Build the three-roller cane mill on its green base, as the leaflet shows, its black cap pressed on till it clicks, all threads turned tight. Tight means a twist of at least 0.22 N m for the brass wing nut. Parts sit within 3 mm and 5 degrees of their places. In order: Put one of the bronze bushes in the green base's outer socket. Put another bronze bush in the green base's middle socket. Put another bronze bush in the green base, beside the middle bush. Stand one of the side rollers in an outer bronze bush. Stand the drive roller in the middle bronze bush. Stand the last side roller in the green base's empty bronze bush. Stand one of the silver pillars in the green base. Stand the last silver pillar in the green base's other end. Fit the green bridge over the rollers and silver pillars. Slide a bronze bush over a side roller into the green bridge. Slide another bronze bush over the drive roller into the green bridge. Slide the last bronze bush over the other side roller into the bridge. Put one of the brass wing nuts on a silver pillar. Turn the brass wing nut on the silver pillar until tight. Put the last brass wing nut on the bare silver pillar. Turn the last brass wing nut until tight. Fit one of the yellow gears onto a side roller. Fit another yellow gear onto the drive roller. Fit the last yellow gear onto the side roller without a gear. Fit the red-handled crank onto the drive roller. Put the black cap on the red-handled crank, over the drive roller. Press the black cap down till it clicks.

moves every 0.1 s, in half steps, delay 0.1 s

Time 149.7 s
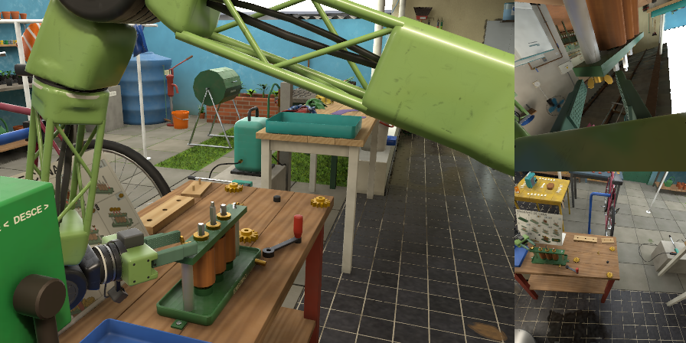C517 R470594442576512564436498577050e463477389

R486504490475500528500
R487504492475500528500
R490504492474500529500
R491502494475500531500
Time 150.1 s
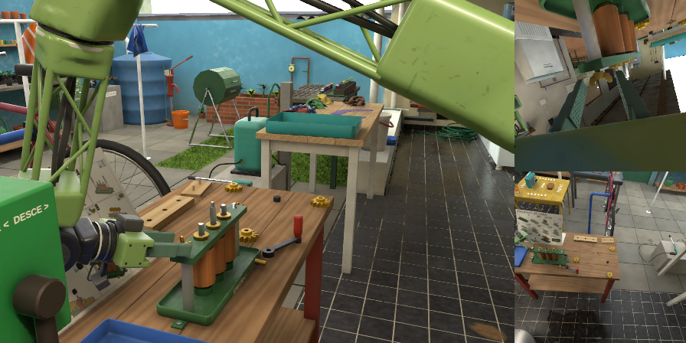C517 R467595440571539559436499577050e470464388

R492502496477500530500
R495504496475500528500
R499504498474500529460
R499502498475500531460
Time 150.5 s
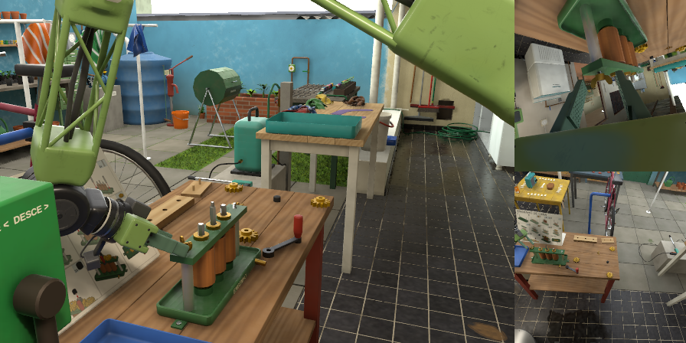C517 R465596439559563550436499577050e478451391

R498504497477500530460
R496506498475500528461
R496504498474500529500
R496502498474500529500
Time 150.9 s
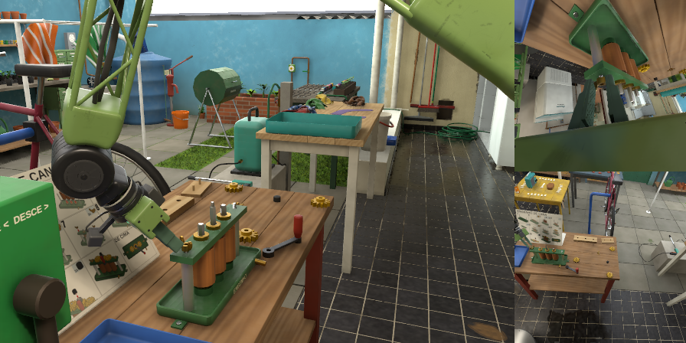C517 R465597438543582536436500577004e488441396

R496502498477500530500
R496504498477500530500
R498504497474500529500
R498504497474500529500
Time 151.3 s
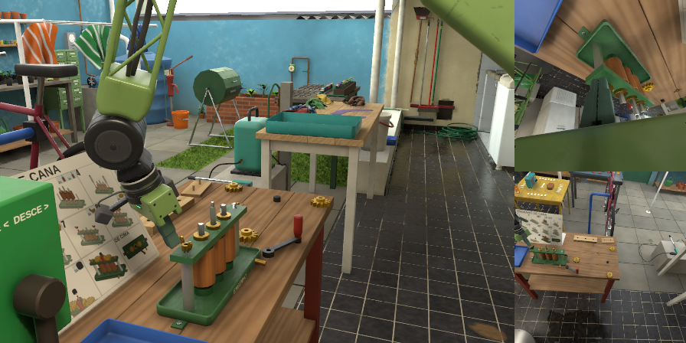C517 R464597438524595520436500577000e497434403

R498504497477500527500
R498502497479500523500
R496502498480500520500
R497502499487500516500
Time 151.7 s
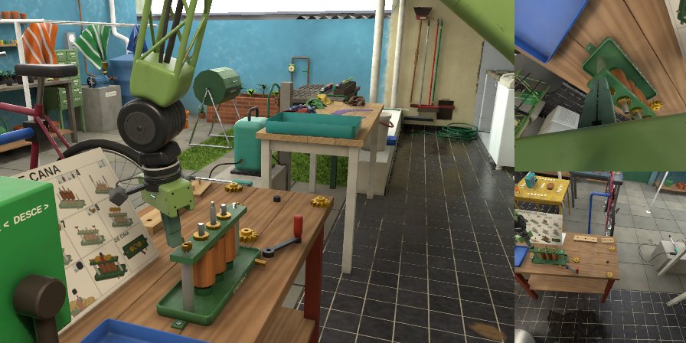C517 R464598437506600504436500577000e504431410

R500500500
hold
hold
hold
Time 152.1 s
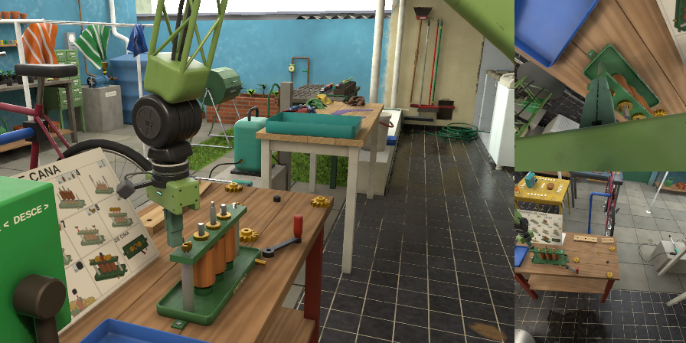C517 R463598437500600500436500577000e505430411

hold
hold
R497500521500502500500
R497500543500506500500
R514500546500508500500
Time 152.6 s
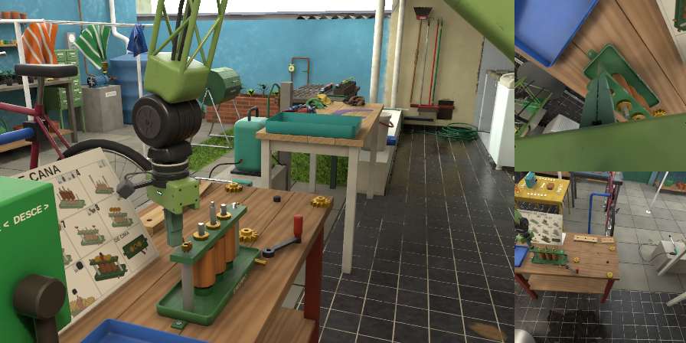C517 R463598440500600500437500578000e506431414

R532500534500508500500
R545500513500508500500
R548502492500508500500
R533500466502506499500
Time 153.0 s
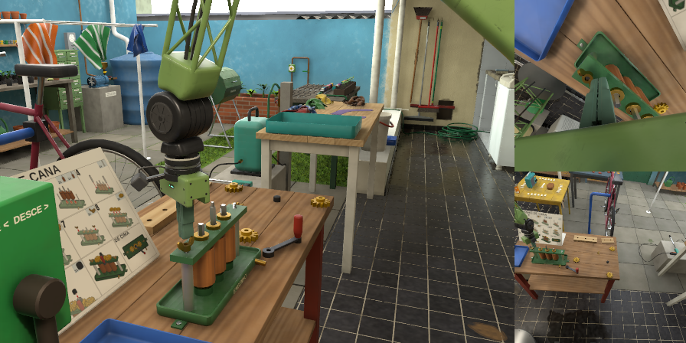C517 R470598445500600500442500581000e510430417

R516500451502506499500
R490500452500508500500
R470500465500508500500
R456502484499508498500
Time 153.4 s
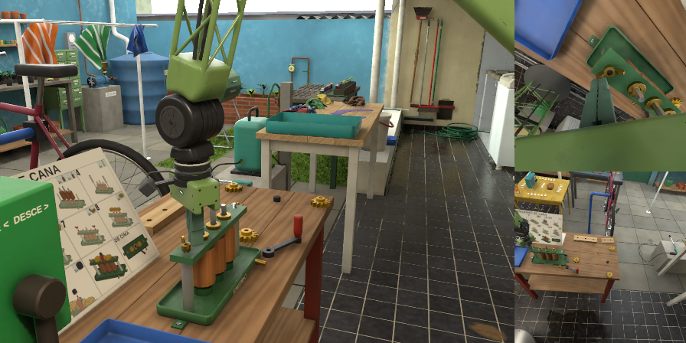C517 R471598437500600501447500585000e508428412

R450502504500506500500
R463500531500506500500
R482500548498508501500
R506502549498508501500
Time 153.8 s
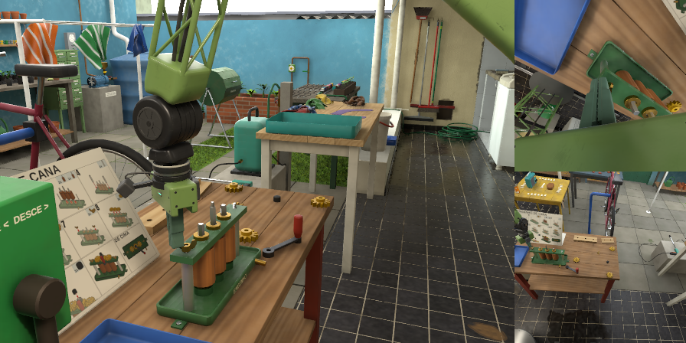C517 R463598439501600500451500587000e505431413

R531500540501508502500
R546498515501508502500
R550500496500508500500
R537500473502506499500
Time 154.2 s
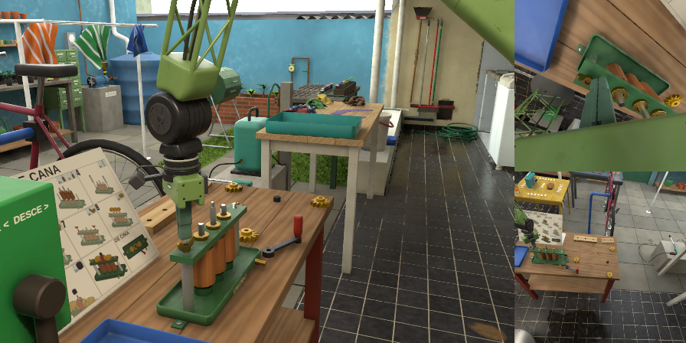C517 R469598445500600500457500590000e510430418

R519500456502506499500
R494500451500508500500
R472502461500508500500
R458502480499506498500
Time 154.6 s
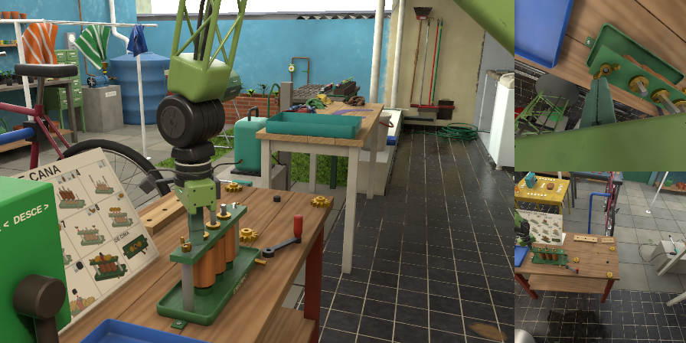C517 R471598437500600501462499593000e508428412

R451502499499506498500
R460502526498508501500
R478500543498508501500
R503498548500508500500
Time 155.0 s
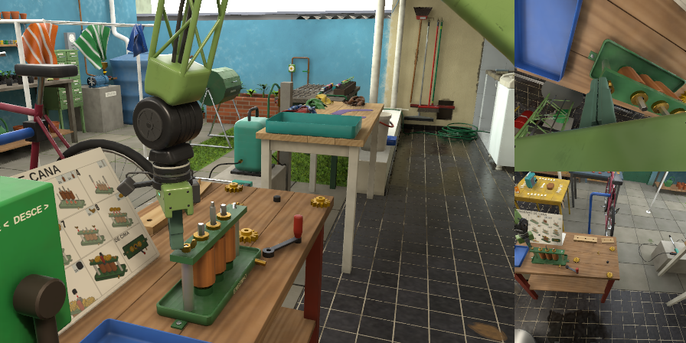C517 R463599438501600500467501594000e505431413

R523500542501508502500
R543500522501508502500
R550500500500506500500
R542502477502506499500
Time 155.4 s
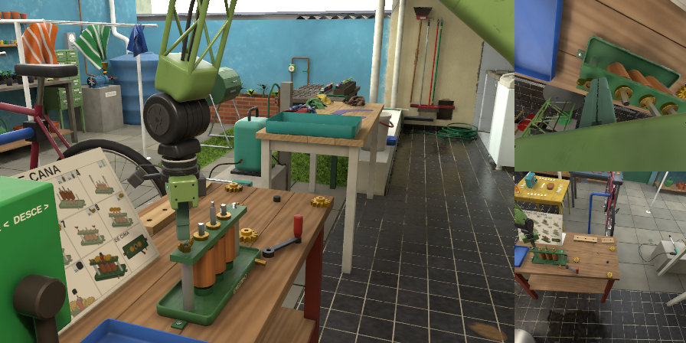C517 R469599445500600500473500596000e509430418

R523500458502508499500
R499500451500508500500
R477500458500508500500
R460502476499506498500
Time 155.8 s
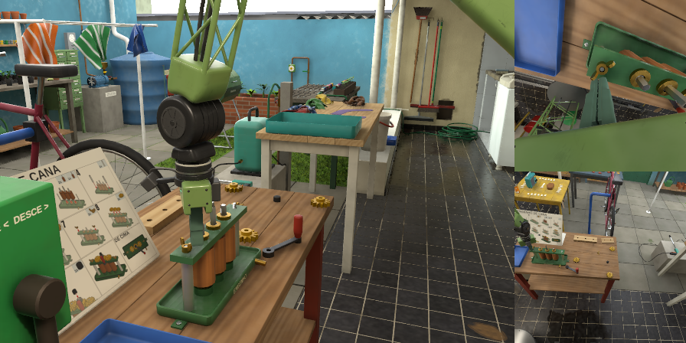C517 R472599437500600500478500598000e508428412

R452502496499506498500
R458500523500508500500
R473500542501508502500
R498500547499508503500
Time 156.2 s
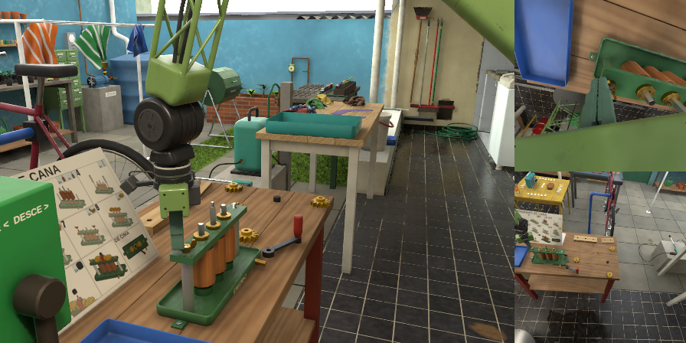C517 R463599438501600500484500599000e505431413

R518502546500508500500
R539500527500506500500
R548500504501506502500
R546500482500508500500
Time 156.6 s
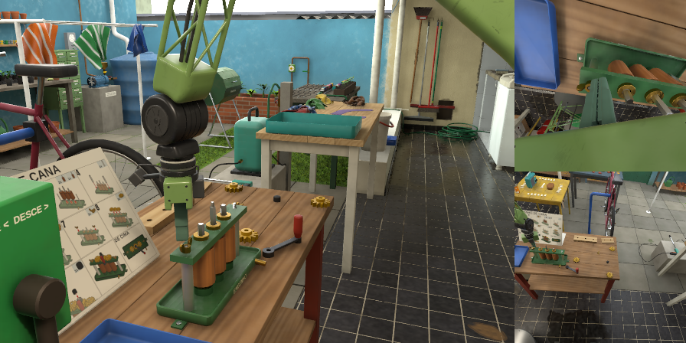C517 R468599445500600500489500599000e509431418

R530500461500508500500
R502500453500508500500
R484500453500508500500
R462502472499506498500
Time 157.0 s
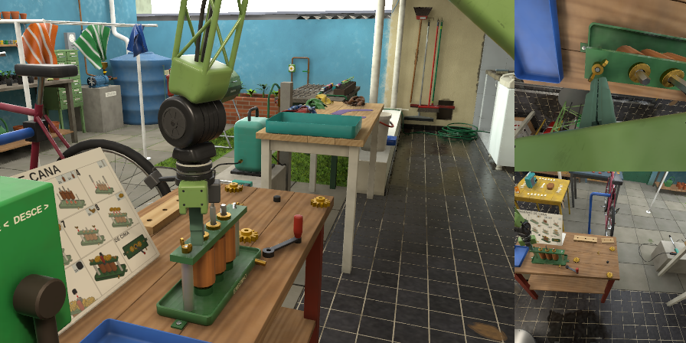C517 R472599438500600500496500600000e508429413

R455502489499506498500
R467500498500504500500
R487500499
hold
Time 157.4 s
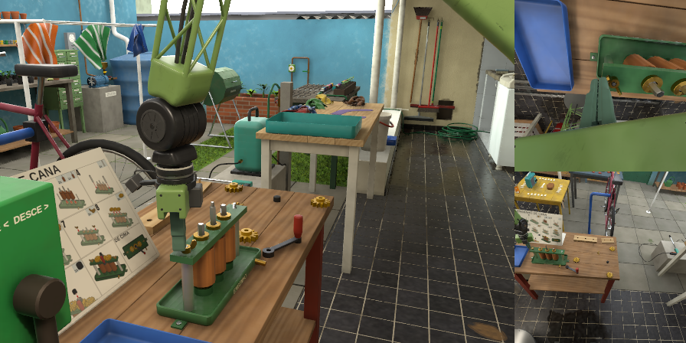C517 R465599435501600500499500600000e505430411

hold
hold
hold
hold
R500488500
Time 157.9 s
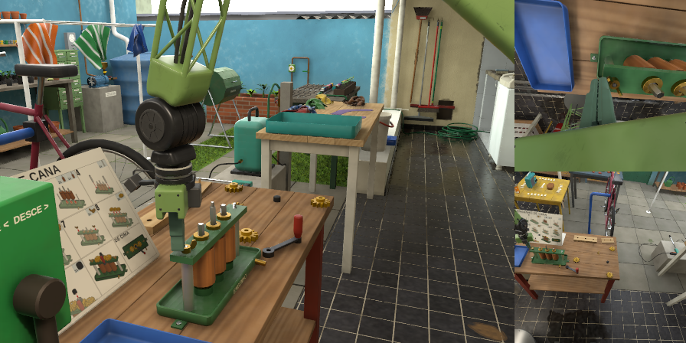C517 R465599435500600500499500600000e505430411

R502478503500500500521
R506478513
R513490523
R514504524
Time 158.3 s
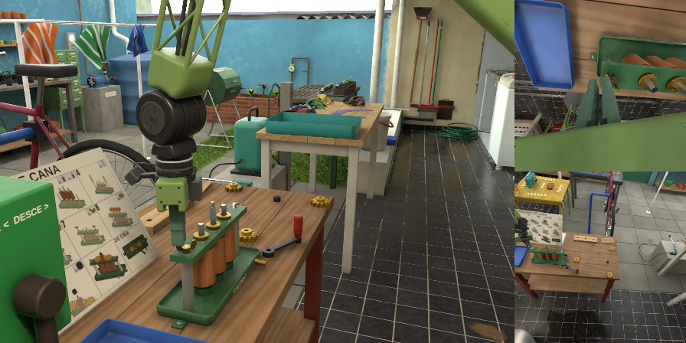C517 R466596437500600500499500600020e508428411

R512514518
R505520511
R502522503500506500500
R500514500500534500500
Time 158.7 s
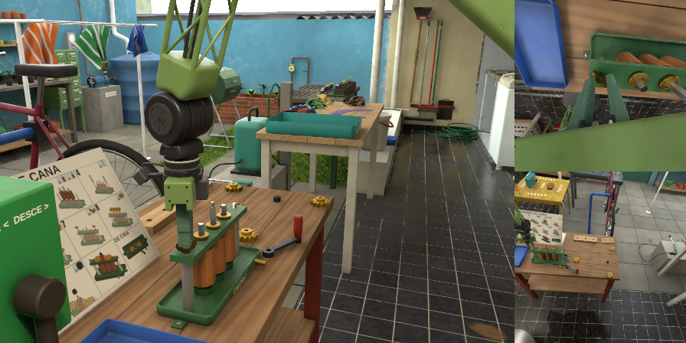C517 R468599440500600500500500600021e507430415

R500506500500566500500
R500500500500580500500
R500500500502584499500
R500500500502584499500
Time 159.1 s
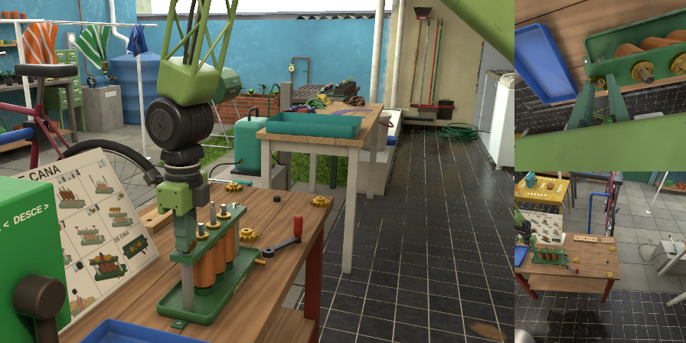C517 R468600440500600500546500589021e507431415

R500500500500582500500
R500500500500582500500
R500500500500584500500
R500500500501584502500
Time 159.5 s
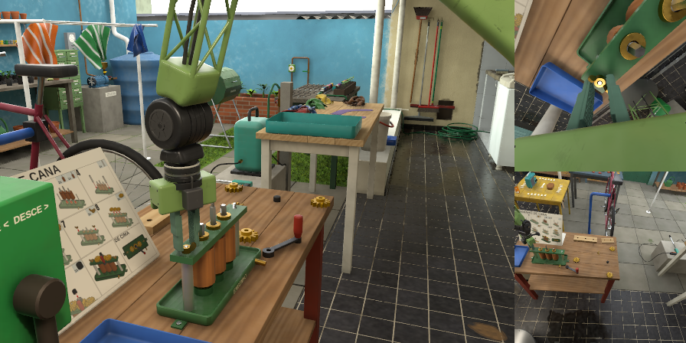C517 R468600440501600500589499545021e507431415

R500500500501584502500
R500500500500584500500
R500500500500564500500
R501500502500532500500
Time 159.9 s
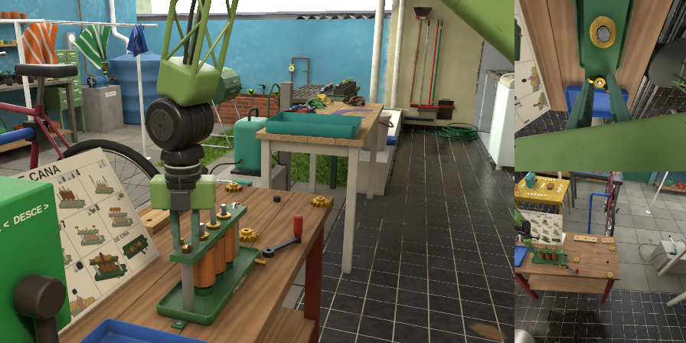C517 R468600440500600500599500486024e507431415

R501500502500510500495
hold
hold
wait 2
R501500502500486500509
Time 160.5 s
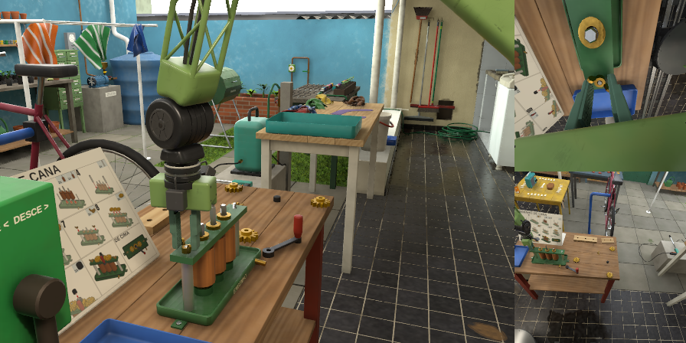C517 R468600440500600500598500479025e507431415

R501500502500472500500
R500490500502480499500
R502474499
R502450499
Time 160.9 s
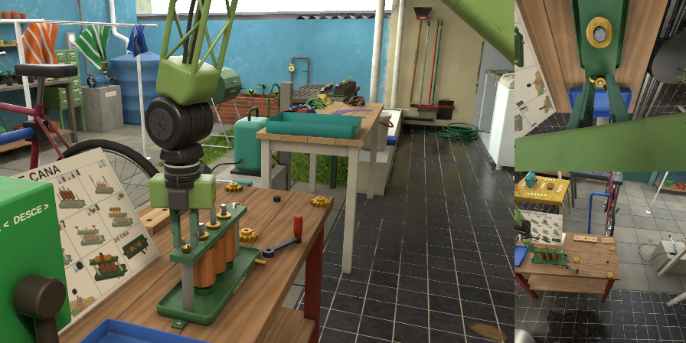C517 R468598440500600501600500492023e508429414

R500432500
R500434500
R498440501
R500458500
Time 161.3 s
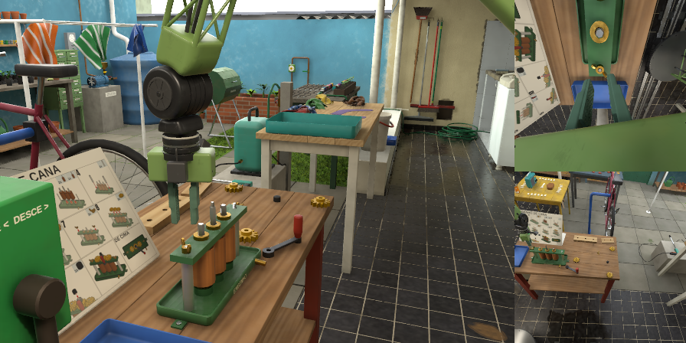C517 R468584440500600501600500492024e515420409

R500474500
R500490500
R500496500
hold
